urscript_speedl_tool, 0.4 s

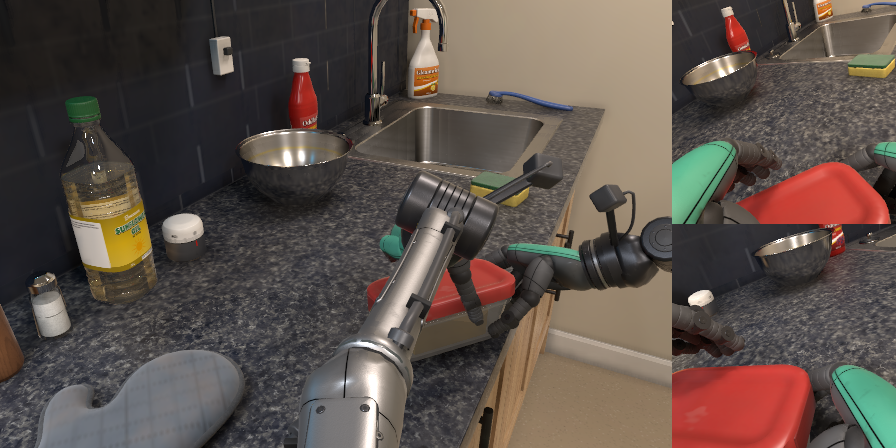R 169 404 558, -74 62 -27, -33 1 94, 69, tips 15 6 125, 23 93 126, 6 89 125, -10 43 56, -22 42 51. L 122 347 537, 31 92 25, 32 15 -93, 96, tips 15 15 122, 21 -109 123, 4 -109 123, -13 -110 120, -27 -104 102. Camera 429, -1 45 89, 100 3 0

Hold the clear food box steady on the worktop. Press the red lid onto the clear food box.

speedl(in_tool([0.000, 0.000, 0.000, 0.00, 0.00, 0.00]), a=5) # right
rq_move(111) # right
set_thumb([0.000, 0.000, 0.000]) # right
set_index([0.000, 0.000, 0.000]) # right
set_middle([0.000, 0.000, 0.000]) # right
set_ring([0.000, 0.000, 0.000]) # right
set_little([0.000, 0.000, 0.000]) # right
speedl(in_tool([-0.011, -0.010, 0.012, -0.15, -0.05, -0.15]), a=5) # left
rq_move(0) # left
set_thumb([0.000, 0.000, 0.000]) # left
set_index([0.000, 0.000, 0.000]) # left
set_middle([0.000, 0.000, 0.000]) # left
set_ring([0.000, 0.000, 0.000]) # left
set_little([-0.002, -0.003, -0.001]) # left
